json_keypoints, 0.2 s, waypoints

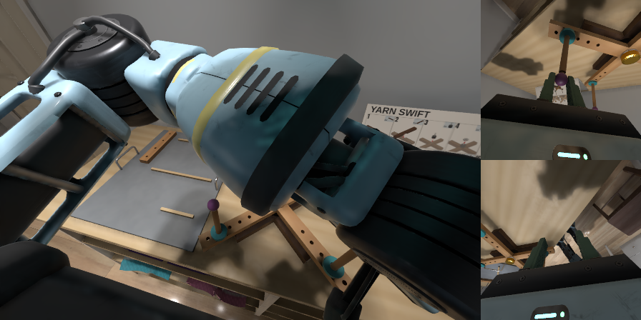R 392 -393 231, -16 18 -97, -73 -68 0, 56. L 340 -154 212, 35 -37 -86, 72 69 0, 23. Base. Head 14 43. Camera 197 20 488, 71 17 -68, 24 -97 0
{"right": {"points": [411.6, -414.6, 347.1, 420.2, -367.7, 230.6, 364.5, -419.1, 230.5]}, "left": {"points": [298.4, -109.2, 315.5, 355.8, -138.9, 212.3, 325.0, -168.4, 212.4]}, "base": [0.0, 0.0, 0.000], "head": [0.240, 0.748]}

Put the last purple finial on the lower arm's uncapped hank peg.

{"right": {"points": [411.8, -414.6, 347.2, 420.4, -367.7, 230.8, 364.7, -419.2, 230.6]}, "left": {"points": [298.4, -109.1, 309.2, 347.6, -146.7, 205.9, 333.2, -160.5, 206.0]}, "base": [0.1, -0.2, 0.000], "head": [0.237, 0.746]}
